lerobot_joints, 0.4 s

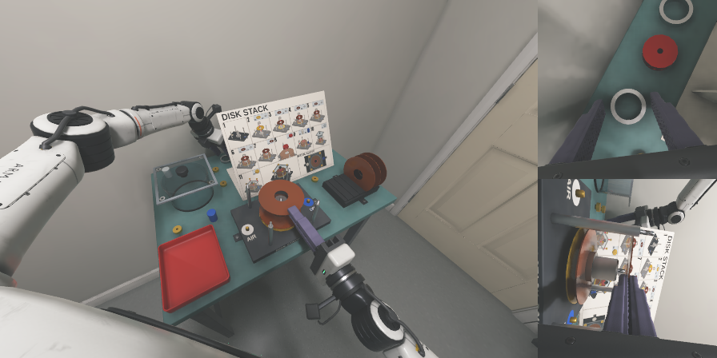R joints 4 35 -53 124 -47 -19 -21, 427 27 975, 74 67 0, 0 0 100, 1. L joints 87 34 -108 40 108 -51 -9, 711 365 889, 39 -9 -91, -22 -98 0, 65. Torso joints 397. Base. Head 15 45. Camera 149 20 1369, 69 18 -71, 25 -97 0
{"right_j1.pos": 4.2, "right_j2.pos": 34.6, "right_j3.pos": -53.3, "right_j4.pos": 123.9, "right_j5.pos": -46.9, "right_j6.pos": -19.5, "right_j7.pos": -20.7, "right_grip.pos": 1, "left_j1.pos": 86.6, "left_j2.pos": 33.6, "left_j3.pos": -108.5, "left_j4.pos": 40.5, "left_j5.pos": 107.7, "left_j6.pos": -51.2, "left_j7.pos": -9.1, "left_grip.pos": 51, "t1.pos": 397.0, "forward.pos": 0.0, "left.pos": 0.0, "turn_left.pos": 0.0, "pan.pos": 14.6, "tilt.pos": 44.9}

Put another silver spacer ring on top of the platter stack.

{"right_j1.pos": -1.1, "right_j2.pos": 31.2, "right_j3.pos": -48.8, "right_j4.pos": 119.7, "right_j5.pos": -53.1, "right_j6.pos": -13.4, "right_j7.pos": -18.4, "right_grip.pos": 0, "left_j1.pos": 85.2, "left_j2.pos": 33.1, "left_j3.pos": -108.0, "left_j4.pos": 39.5, "left_j5.pos": 107.7, "left_j6.pos": -50.4, "left_j7.pos": -9.7, "left_grip.pos": 32, "t1.pos": 397.1, "forward.pos": 0.0, "left.pos": 0.0, "turn_left.pos": 0.0, "pan.pos": 14.5, "tilt.pos": 44.9}
